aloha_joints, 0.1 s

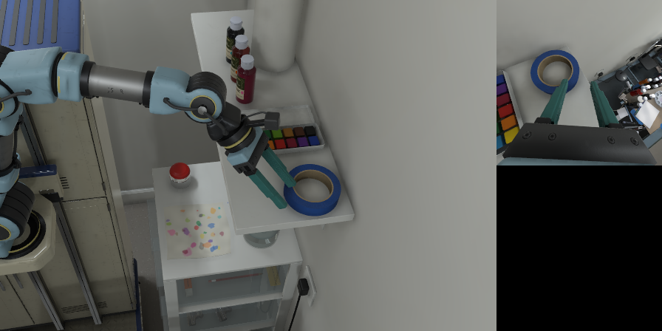R joints 13 9 -2 86 -16 45 -156, 746 -332 52, 58 -36 -73, -53 -85 0, 45. Torso joints 740. Camera 512 -909 860, 17 62 -77, 98 -19 6
[0.224, 0.154, -0.034, 1.503, -0.282, 0.780, -2.718, 0.56, 0.740]

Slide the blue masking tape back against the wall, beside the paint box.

[0.231, 0.223, -0.030, 1.423, -0.279, 0.785, -2.724, 0.56, 0.740]
